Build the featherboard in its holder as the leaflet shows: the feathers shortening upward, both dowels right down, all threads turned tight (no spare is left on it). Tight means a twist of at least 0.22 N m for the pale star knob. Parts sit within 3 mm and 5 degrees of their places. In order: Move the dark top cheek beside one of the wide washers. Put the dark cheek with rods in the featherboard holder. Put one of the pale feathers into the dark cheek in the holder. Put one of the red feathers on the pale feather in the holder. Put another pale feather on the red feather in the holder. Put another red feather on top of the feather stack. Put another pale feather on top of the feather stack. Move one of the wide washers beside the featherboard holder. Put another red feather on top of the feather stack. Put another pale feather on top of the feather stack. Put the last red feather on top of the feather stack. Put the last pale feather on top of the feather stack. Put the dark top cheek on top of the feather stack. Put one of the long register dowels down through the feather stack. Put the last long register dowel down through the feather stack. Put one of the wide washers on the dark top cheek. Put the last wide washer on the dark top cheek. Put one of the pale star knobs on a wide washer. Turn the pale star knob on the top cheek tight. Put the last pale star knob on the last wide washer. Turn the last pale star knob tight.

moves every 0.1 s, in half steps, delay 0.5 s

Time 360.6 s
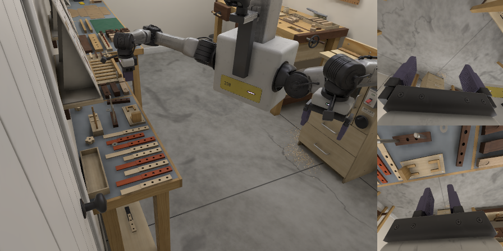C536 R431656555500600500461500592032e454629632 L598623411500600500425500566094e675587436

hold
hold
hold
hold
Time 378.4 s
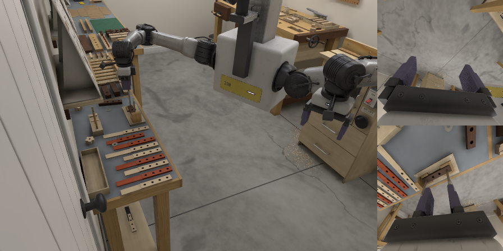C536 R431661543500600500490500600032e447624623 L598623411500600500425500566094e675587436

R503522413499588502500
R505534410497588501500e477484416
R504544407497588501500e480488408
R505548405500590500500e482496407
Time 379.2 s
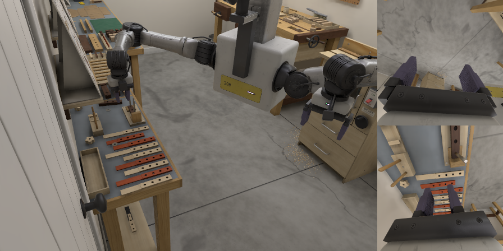C536 R432661510500600500594500535032e435615594 L598623411500600500425500566094e675587436

R501544421500588500500
R502542423500584500500
R503538432499576502500
R501532447499564502500
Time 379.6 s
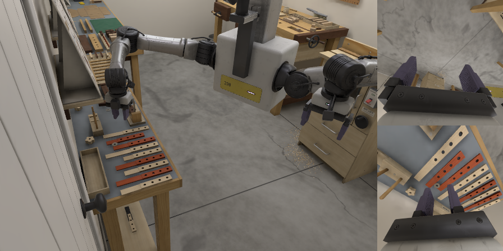C536 R433671491500600501596500474032e432614574 L598623411500600500425500566094e675587436

R501528464499544502500
R500524478498528499500
R500514489
R499506497500504500500
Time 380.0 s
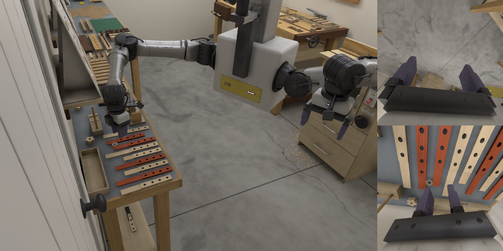C536 R433680475500600501564500423032e432617557 L598623411500600500425500566094e675587436

hold
hold
hold
hold
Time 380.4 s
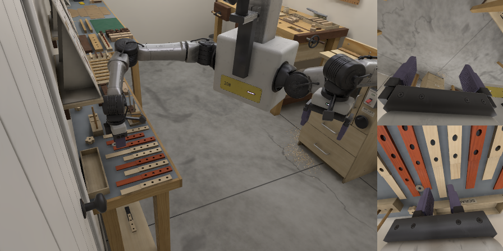C536 R433686468500600500539500408032e434620548 L598623411500600500425500566094e675587436

hold
R500532500
R502562501
R503570503
R502548501
R498526499
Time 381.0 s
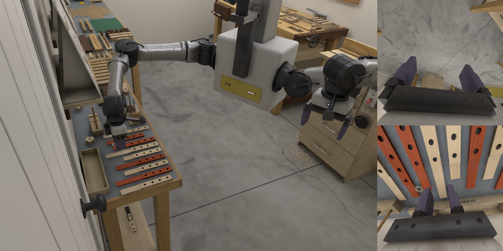C536 R433686468500600500539500408032e434621547 L598623411500600500425500566094e675587436

hold
hold
hold
R500500500500502500468
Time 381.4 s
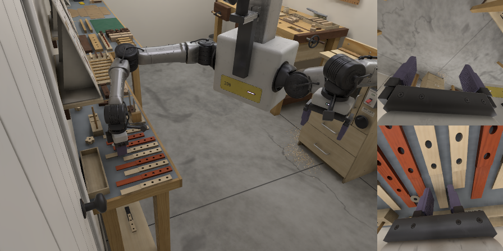C536 R434695468500600501539500408032e434625546 L598623411500600500425500566094e675587436

hold
hold
hold
hold
hold
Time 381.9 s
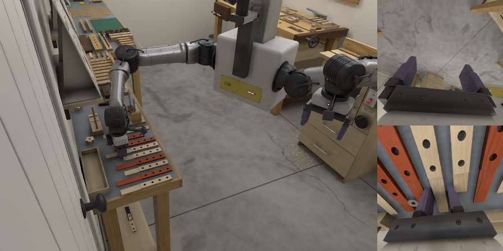C536 R434699468500600500539500408032e434627546 L598623411500600500425500566094e675587436

R501490503
R500472506500502500500e498478510
R499456519500512500500
R498448538500526500500
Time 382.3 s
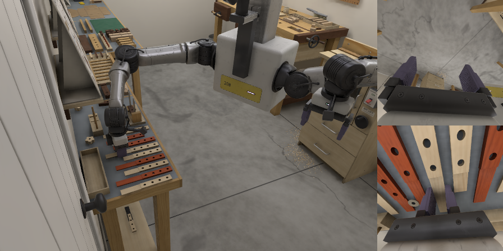C536 R433699468500600500538500408023e434627546 L598623411500600500425500566094e675587436

R497442563500538500500
R497432587500550500500
R494424603500558500500
R493422613501560498500
R493426617501556498500
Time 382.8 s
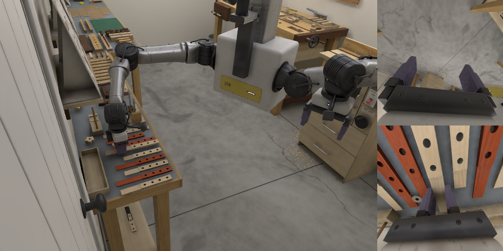C536 R434694470500600500535500406023e434624548 L598623411500600500425500566094e675587436

R491430619501552498500
R489436622503550499500e523490625
R487442628503550499500
R485454632503552499500
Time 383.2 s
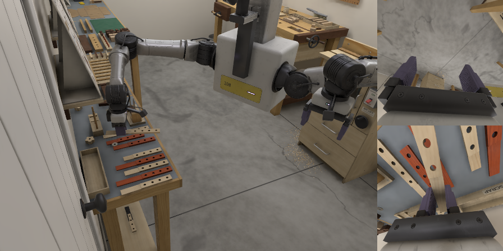C536 R433680486499600499503499400023e432617566 L598623411500600500425500566094e675587436

R487470634501554498500
R488486637501558498500
R486504636500562500500
R488518626502560501500
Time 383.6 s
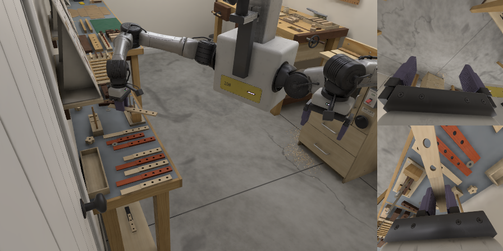C536 R431666510500600499466499406023e434614592 L598623411500600500425500566094e675587436

R490526608503554499500
R492528581503540499500
R493528551500526500500
R496522526500514500500
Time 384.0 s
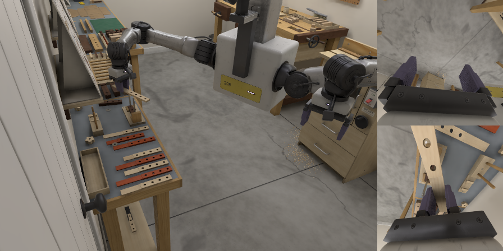C536 R429659533500600499437500422023e443620617 L598623411500600500425500566094e675587436

hold
hold
hold
hold
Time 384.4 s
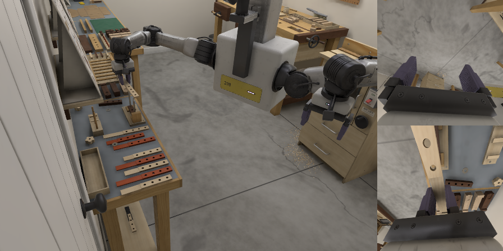C536 R426663559500600500411500455023e455630634 L598623411500600500425500566094e675587436

hold
hold
hold
R500504500e502510501
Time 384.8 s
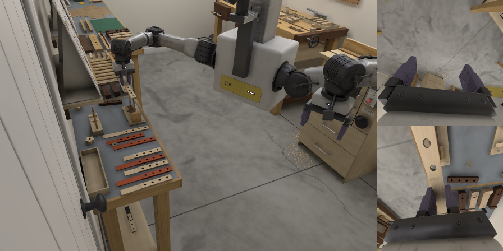C536 R426666562500600500408500461023e458632636 L598623411500600500425500566094e675587436

R500510500
R500512500
R499510502
R499506502
R500502500
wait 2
